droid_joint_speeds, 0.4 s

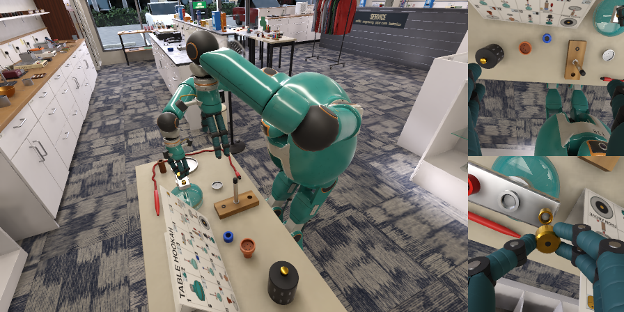R joints 107 36 -90 71 102 -79 -60, 558 -53 232, 1 0 -100, -43 90 0, 16, tips 0 -17 144, 12 15 146, -12 16 146. L joints 113 59 -57 88 -71 116 -29, 463 170 493, 0 0 -100, 0 -100 0, 126, tips 0 75 145, 12 -74 147, -12 -74 147. Torso joints 463. Base. Camera 614 698 818, -30 -76 -58, -92 40 -4

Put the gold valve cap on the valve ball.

[-0.04, 0.05, -0.09, 0.16, -0.03, 0.13, 0.09, 0.99, 0.000, 0.001, 0.003, 0.000, -0.004, -0.002, 0.000, -0.002, -0.002, 0.00, 0.00, 0.00, 0.00, 0.00, 0.00, 0.00, 0.00, 0.000, 0.000, 0.000, 0.000, 0.000, 0.000, 0.000, 0.000, 0.000, 0.001, 0.000, 0.000, 0.000]
